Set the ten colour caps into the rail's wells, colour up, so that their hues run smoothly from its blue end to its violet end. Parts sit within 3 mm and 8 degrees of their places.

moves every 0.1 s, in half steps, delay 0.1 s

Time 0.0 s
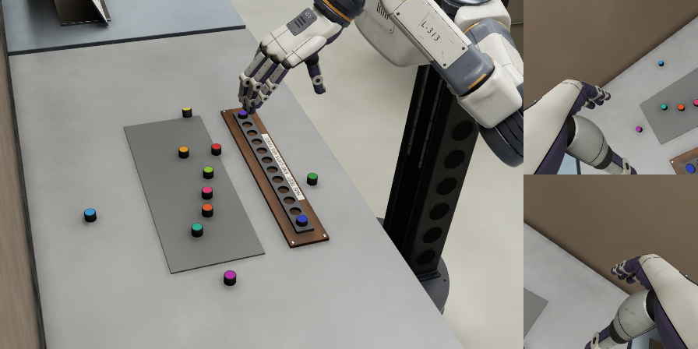C539 R444636571500600500406500467096t515488623i521606624m504606625r487607622l472604602e481624653 L514638469500600500594500533096t515512623i521394624m504394625r487393622l472396602e600640456

hold
Lm500502500
Li498500500m500519499r500511501l500502501
Li496500500m500544485r500542494l502524507
Li495500500m501556462r502564467l506554496
Lm502542456r503552448l507562468
Li498500500m502519468r502524453l504538454
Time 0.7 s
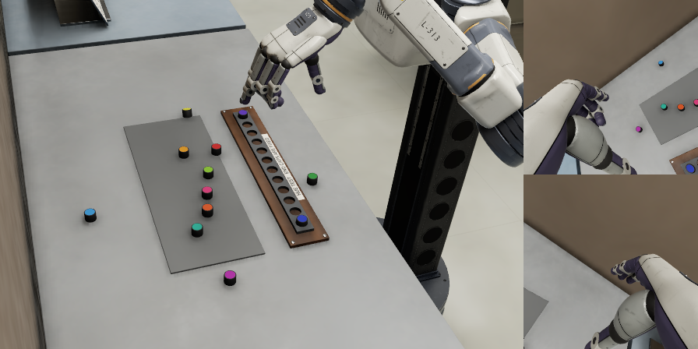C539 R444636571500600500406500467096t515488623i521606624m504606625r487607622l472604602e481624653 L514638469500600500594500533073t515512623i516395624m505452592r489457592l477449598e600640456

Lm501504487l501512464
Lm501501494l500500483
Lt500499500i500501500m500500495r500500497l501500495
L491508502t500488501i500511501l501500497
L476518505t500486501i500512501
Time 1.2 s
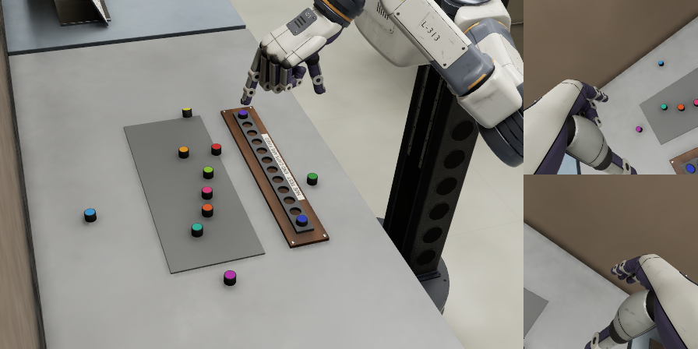C539 R444636571500600500406500467096t515488623i521606624m504606625r487607622l472604602e481624653 L514639469500600500594500533067t515509624i516398625m506457575r490460566l479461561e600640456

L455536508t500485501i500515501
L438550510t500487500i500514500
L424564511t500495500i500502500
L415570513t500486500i500513500m500500499r500499499l500500499
L408576515t500495500i500505500m500500501r500499500l500499500
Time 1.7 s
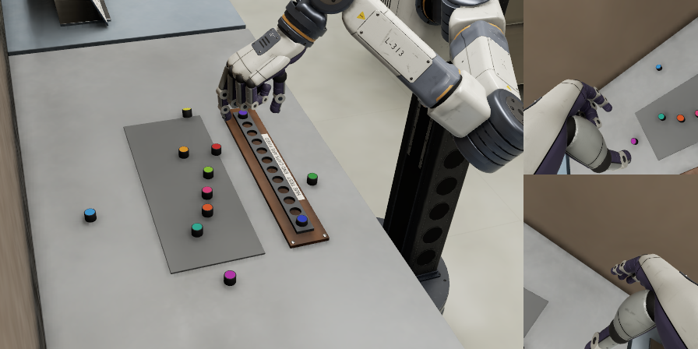C539 R444636571500600500406500467096t515488623i521606624m504606625r487607622l472604602e481624653 L498651472501600500594499533040t515491624i516415625m506457574r490460566l479461560e589645457

L408574517m500500501
L408576515t500490499i500510499m500500499l500500499
L410576516t499500500i500499500m500500499l501500500
L410576516t500501500r500501500
L408576515m500500501
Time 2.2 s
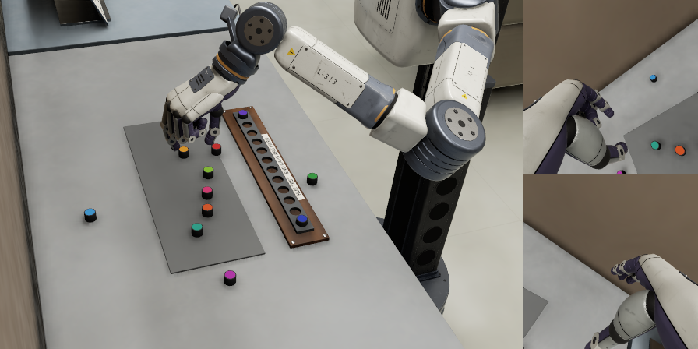C539 R444636571500600500406500467096t515488623i521606624m504606625r487607622l472604602e481624653 L475670476501600500594499533029t515484624i516422625m506457574r490459566l479461559e572654463

L408576515e437524532
L410576516
L410576514
L410578514
L410578514
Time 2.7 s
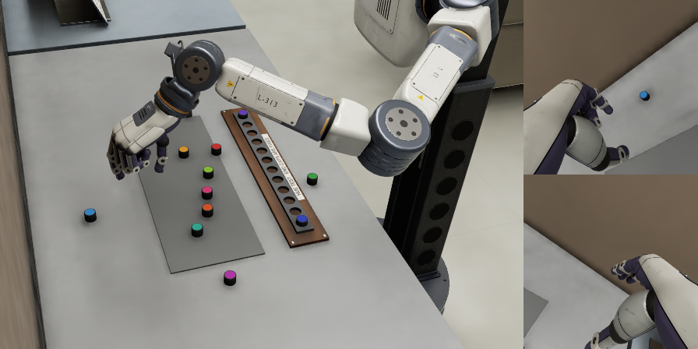C539 R444636571500600500406500467096t515488623i521606624m504606625r487607622l472604602e481624653 L453690480501600500594499533033t515486624i516420625m506457574r490460566l479461560e555660473

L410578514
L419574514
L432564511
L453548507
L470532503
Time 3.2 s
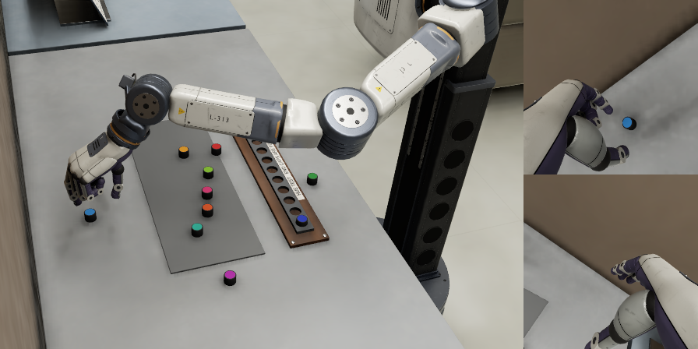C539 R444636571500600500406500467096t515488623i521606624m504606625r487607622l472604602e481624653 L434707483501600500594499533033t515486624i516420625m506457574r490460566l479461560e540663488

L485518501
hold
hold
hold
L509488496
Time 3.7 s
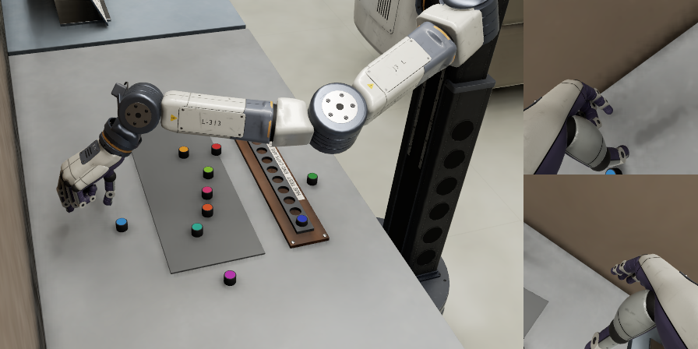C539 R444636571500600500406500467096t515488623i521606624m504606625r487607622l472604602e481624653 L432709483500600500594500533033t515486624i516420625m506457574r490460566l479461560e538664490

L518478492
L539478484
L556486480e555506449
L563500478i499500500e559508448
L556510480
